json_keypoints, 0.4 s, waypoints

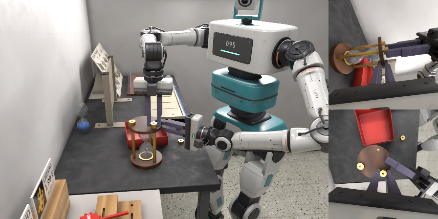R 511 1 187, 0 0 -100, -76 65 0, 24. L 471 -25 161, 45 -89 0, 0 0 100, 10. Base. Camera 977 748 645, -51 -75 -42, -83 56 0
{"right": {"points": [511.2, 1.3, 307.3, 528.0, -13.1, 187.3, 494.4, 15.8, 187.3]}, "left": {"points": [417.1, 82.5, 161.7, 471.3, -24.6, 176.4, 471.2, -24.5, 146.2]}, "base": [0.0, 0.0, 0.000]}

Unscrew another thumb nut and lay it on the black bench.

{"right": {"points": [510.3, 1.6, 313.6, 518.2, -5.1, 193.7, 503.1, 8.0, 193.6]}, "left": {"points": [416.7, 82.7, 162.0, 471.0, -24.3, 173.1, 471.1, -24.3, 151.6]}}
